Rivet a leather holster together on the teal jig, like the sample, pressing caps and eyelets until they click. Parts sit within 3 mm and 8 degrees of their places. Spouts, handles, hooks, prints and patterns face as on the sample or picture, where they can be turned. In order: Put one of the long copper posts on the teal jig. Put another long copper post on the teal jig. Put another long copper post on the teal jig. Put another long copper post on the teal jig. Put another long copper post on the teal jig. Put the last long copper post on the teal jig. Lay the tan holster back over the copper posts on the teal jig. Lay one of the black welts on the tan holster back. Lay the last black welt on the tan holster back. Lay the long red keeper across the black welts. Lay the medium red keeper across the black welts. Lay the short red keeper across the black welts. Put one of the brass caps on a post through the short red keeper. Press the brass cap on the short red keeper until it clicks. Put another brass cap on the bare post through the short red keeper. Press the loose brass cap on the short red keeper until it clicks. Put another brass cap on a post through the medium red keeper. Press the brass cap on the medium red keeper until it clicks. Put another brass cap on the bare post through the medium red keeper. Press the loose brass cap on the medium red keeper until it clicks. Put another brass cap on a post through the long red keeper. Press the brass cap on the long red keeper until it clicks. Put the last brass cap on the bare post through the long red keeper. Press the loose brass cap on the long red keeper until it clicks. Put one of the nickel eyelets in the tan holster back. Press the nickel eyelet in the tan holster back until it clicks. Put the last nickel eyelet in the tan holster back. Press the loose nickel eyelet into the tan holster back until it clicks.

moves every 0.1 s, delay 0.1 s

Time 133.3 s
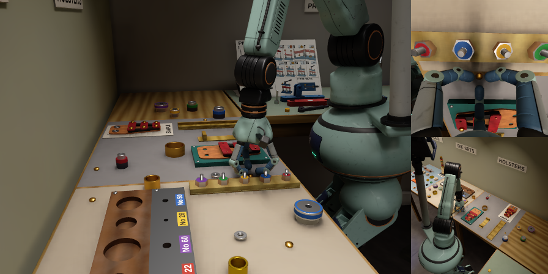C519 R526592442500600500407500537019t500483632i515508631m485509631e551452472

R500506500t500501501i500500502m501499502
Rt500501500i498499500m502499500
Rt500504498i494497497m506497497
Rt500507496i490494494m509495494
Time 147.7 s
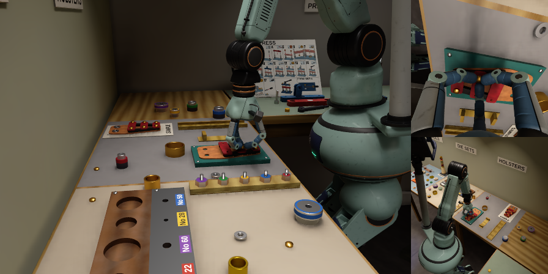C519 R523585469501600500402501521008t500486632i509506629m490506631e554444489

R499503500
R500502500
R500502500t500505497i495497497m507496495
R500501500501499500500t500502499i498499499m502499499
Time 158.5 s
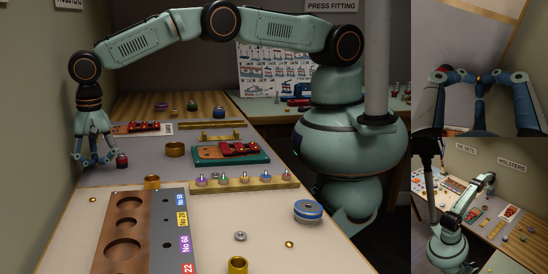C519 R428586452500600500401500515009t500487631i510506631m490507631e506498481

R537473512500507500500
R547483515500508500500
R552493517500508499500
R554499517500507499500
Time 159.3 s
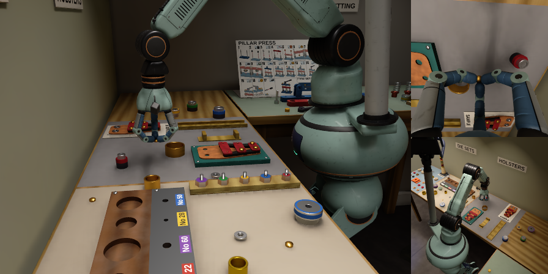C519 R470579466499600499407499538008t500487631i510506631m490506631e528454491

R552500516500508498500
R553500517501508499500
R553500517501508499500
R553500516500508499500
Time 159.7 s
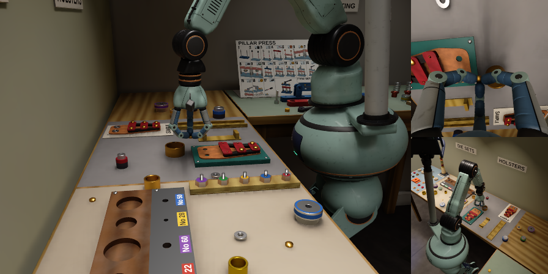C519 R493579474499600500413500549008t500487631i510506631m490506631e538444495

R552501516500507499500i492493493m508495494
R551504516500507499500
R547507515500506499500
R534512511
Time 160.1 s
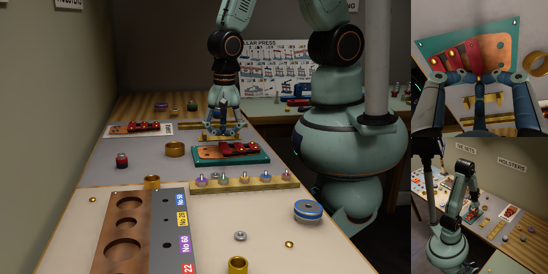C519 R515580481500600500418500558008t500486631i510506631m490506631e547438498

R520515507500501499500
R509512503
R502506500
R500503500
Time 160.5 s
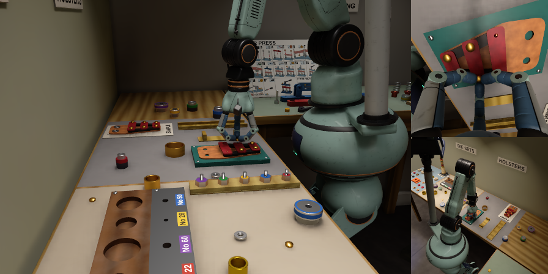C519 R520585483500600500419500559008t500486631i510506631m490506631e545440497

hold
hold
hold
hold
R500500499501501500500
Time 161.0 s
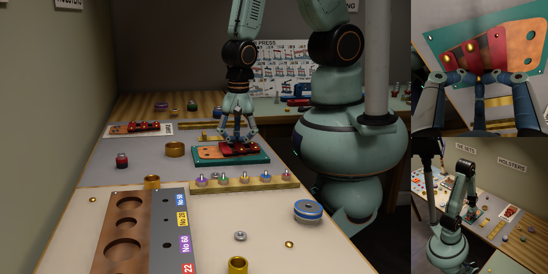C519 R520585483500600500419500559008t500486631i510506631m490506631e544440497

hold
R499500498
hold
R500502499
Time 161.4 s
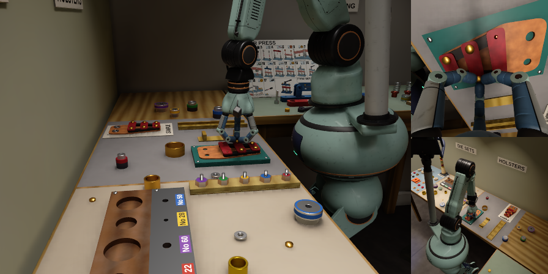C519 R520585482500600501419500559008t500486631i510506631m490506631e544440496

R500503500
R500502500
R500501500t500505497i494495495m505496496
Rt500502499i498498499m502499499
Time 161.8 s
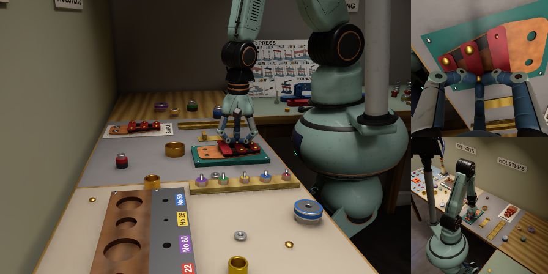C519 R520586482500600501419500559008t500486632i510506631m490506631e543441496

Rt500499500i501501500m499501500
Rt500497500i503502500m497502500
Rt500496500
Ri504502501m497502501
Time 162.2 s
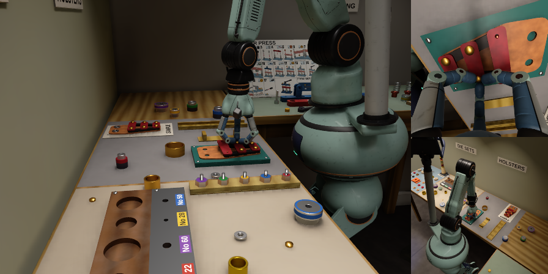C519 R520586482500600501419500559013t500484632i512507631m488507631e543441496

Rm497501501
Ri503501501m498501501
Rt500500501i502501501m498501501
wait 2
R501496500
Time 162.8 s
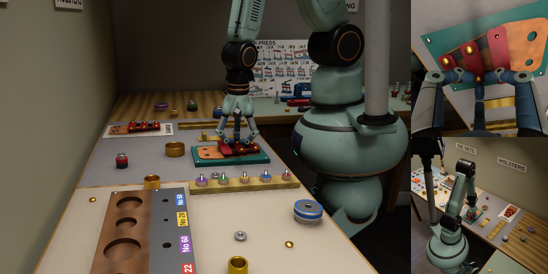C519 R520586482500600501419500559019t500482633i515509632m485509632e543441496

R501492500t500505500i496498500m504498500
R501493500
R500497500t500505500m504498500
Rt500504500i496498500m504497500
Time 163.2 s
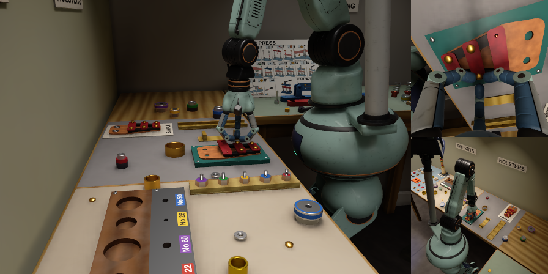C519 R521584482500600501419500559012t500486633i512507632m488507632e546439497

R500501500t500504500i496498500m504497500
R500502500t500504500i496498500
R500503500t500505500i496497500m504498500
R500504500t500505500i496497500m504498500
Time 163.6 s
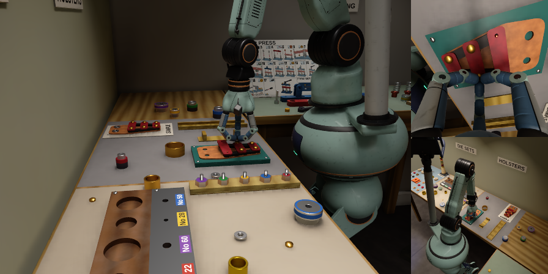C519 R520584482500600501419500559003t500491633i508505632m492505632e545440497

R500505500t500504500i496497500m504498500
R500507500t500502499i498499499m502499499
R500511500t500508495i490494492m510494492
R500513500t500513490i483490484m518489484
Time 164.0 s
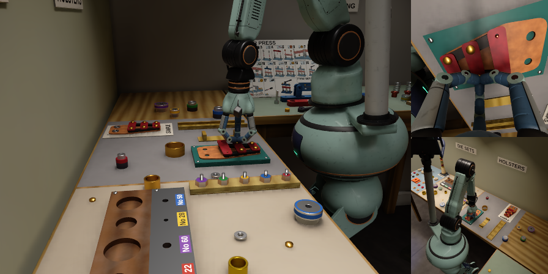C519 R521586482500600501420500559000t500494632i507505632m493505632e544440496

R500515500t500516488i479487480m522487480
R500514500500500500500t500515490i480487482m520487482
R500513501t500514491i480487483m520487484
R500506501t500507495i486491490m513491490
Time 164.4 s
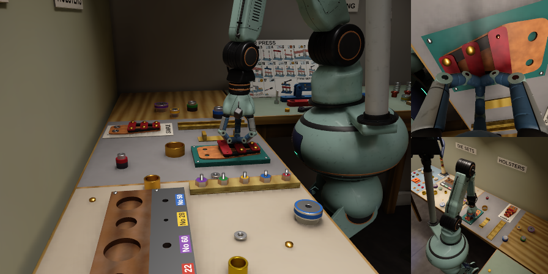C519 R521586482499600500420499559000t500496629i506505630m494505629e543441496

R499498501t500495501i500499499m500499499
R499494501t500486503i510505502m490505502
R500491500t500486502i511506502m489506502
Rt500489502
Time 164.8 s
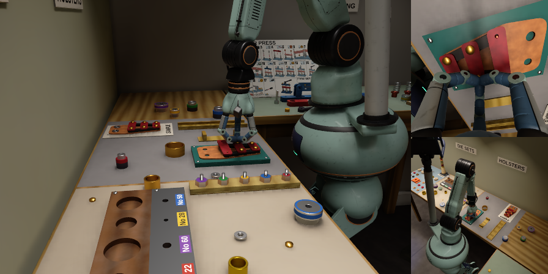C519 R520584482500600501420500559008t500487631i510506631m490506630e546439497

R500498500t500496501
Rm498501501
hold
R500500500500501500500
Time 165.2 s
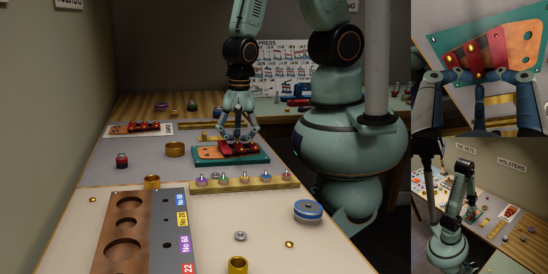C519 R521583482500600501420500559023t500480633i517510632m483510632e546439497

R496497500500502499500
R491494499501503497500
R486495499503506492500
R483498498504509488500
